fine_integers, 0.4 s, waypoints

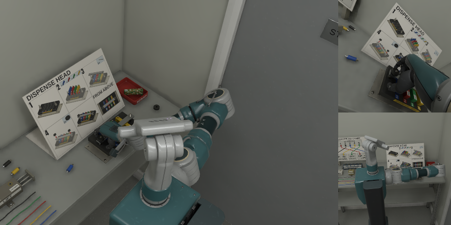R 462 -269 83, 35 -2 -94, 94 -6 35, 31, tips 15 16 125, 15 81 125, 6 43 74, -10 40 66, -22 39 59. Base. Camera -190 478 1331, 31 -61 -73, -82 -56 12
46233,-26940,8295,20936,19563,3592,3124,1455,1595,12474,1490,8108,12522,628,4330,7405,-983,4031,6604,-2162,3935,5929,0,0,0

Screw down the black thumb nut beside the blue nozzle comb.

45872,-28071,8295,20958,19514,3583,2807,1460,1605,12475,1399,7452,12536,626,4331,7416,-1008,4058,6573,-2149,3943,5927,-11,15,2
